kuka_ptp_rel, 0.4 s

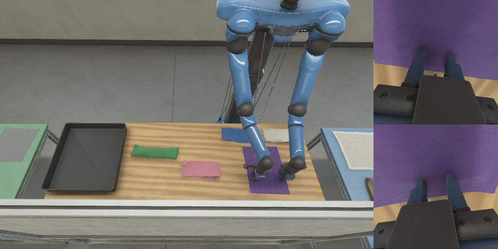R joints -18 37 43 0 -80 -72, 608 -44 17, 0 0 -100, 100 0 0, 35. L joints -9 32 52 0 -84 -80, 608 127 16, 0 0 -100, -100 0 0, 35. Torso joints 786. Base. Camera 1029 -481 1278, -54 0 -84, -1 100 1

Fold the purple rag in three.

R: PTP_REL {A1 0.05, A2 0.13, A3 -0.69, A4 0.01, A5 0.54, A6 -0.05}
L: PTP_REL {A1 0.05, A2 0.35, A3 -1.03, A4 0.00, A5 0.65, A6 -0.05}
